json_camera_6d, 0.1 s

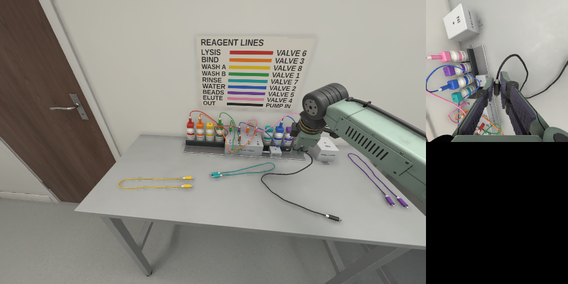R 314 25 587, 20 50 85, -28 85 -44, 13. Base. Head 6 36. Camera 1365, 0 -81 -58
{"arm": {"position": [0.314, 0.025, 0.587], "rotation": [0.938, 0.154, -0.310, -0.283, 0.855, -0.435], "gripper": 0.013}, "base": [0.000, 0.000, 0.000], "head": [0.100, 0.621]}

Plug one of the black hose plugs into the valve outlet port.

{"arm": {"position": [0.299, 0.019, 0.597], "rotation": [0.970, -0.095, -0.224, 0.004, 0.928, -0.373], "gripper": 0.000}, "base": [0.000, 0.000, 0.000], "head": [0.099, 0.623]}
